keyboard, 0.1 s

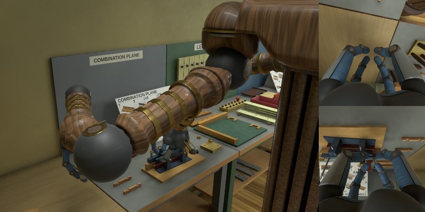R 24 610 1109, -33 87 37, -94 -34 -3, 34, tips 0 -27 179, 29 2 179, 0 27 179, -27 0 179. L -254 560 864, 0 100 0, 99 0 13, 25, tips 0 22 179, 23 0 179, 0 -23 179, -22 0 179. Base. Camera 728, 0 33 94, 100 -1 0

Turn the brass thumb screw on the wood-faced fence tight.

R> d16 w15 thumb 0 -2 0 L> d1 r1
